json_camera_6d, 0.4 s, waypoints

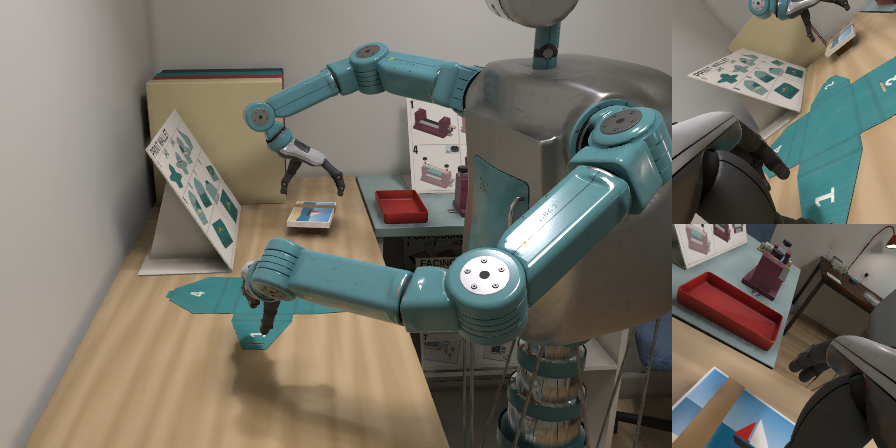R -57 -79 1682, 6 88 48, 99 0 -13, 96, tips 15 -21 118, 21 115 119, 4 115 120. L -126 148 1160, -14 78 61, 38 61 -69, 27, tips 15 -18 124, 15 -76 125, 6 -43 74. Base. Camera 590, 0 -94 -34
{"right": {"position": [-0.057, -0.079, 1.682], "rotation": [0.110, -0.481, 0.870, 0.992, -0.001, -0.126], "gripper": 0.096, "thumb": [0.015, -0.021, 0.118], "index": [0.021, 0.115, 0.119], "middle": [0.004, 0.115, 0.120]}, "left": {"position": [-0.126, 0.148, 1.160], "rotation": [0.915, -0.140, 0.379, 0.380, 0.613, -0.692], "gripper": 0.027, "thumb": [0.015, -0.018, 0.124], "index": [0.015, -0.076, 0.125], "middle": [0.006, -0.043, 0.074]}, "base": [0.000, 0.000, 0.000]}

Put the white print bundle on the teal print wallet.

{"right": {"position": [-0.052, -0.028, 1.705], "rotation": [0.110, -0.481, 0.870, 0.992, -0.002, -0.127], "gripper": 0.096, "thumb": [0.015, -0.020, 0.118], "index": [0.021, 0.115, 0.119], "middle": [0.004, 0.116, 0.120]}, "left": {"position": [-0.126, 0.148, 1.160], "rotation": [0.915, -0.141, 0.379, 0.381, 0.613, -0.692], "gripper": 0.027, "thumb": [0.015, -0.017, 0.124], "index": [0.014, -0.076, 0.125], "middle": [0.006, -0.044, 0.074]}, "base": [0.000, 0.000, 0.000]}
